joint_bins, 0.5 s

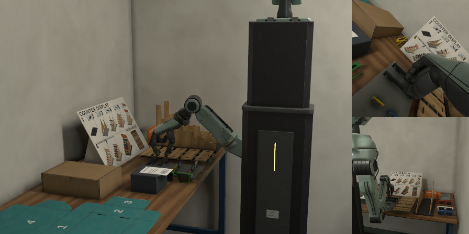R joints -100 10 125 -5 -94 0, -8 508 78, 6 8 -99, -12 99 7, 18, tips 19 37 148, 30 74 150, 8 75 149, -13 48 80. Torso joints 562. Base. Camera -1828 -140 656, 93 30 -21, 30 -95 -1

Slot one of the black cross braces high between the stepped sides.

124 125 120 118 137 160 41 128 128 128 128 128 128 128 128 128 128 128 128 128 128 128 128
